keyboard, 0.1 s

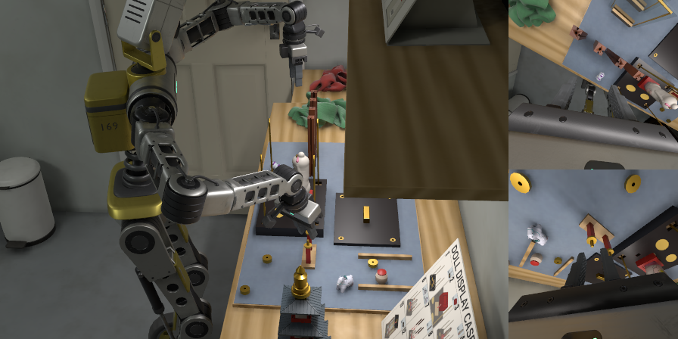R 71 1062 1355, 23 94 26, -73 0 68, 26. L 75 882 1894, 0 100 0, 20 0 -98, 57. Base. Camera 1186, -3 54 84, 100 6 0

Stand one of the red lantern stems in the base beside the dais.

R> f3
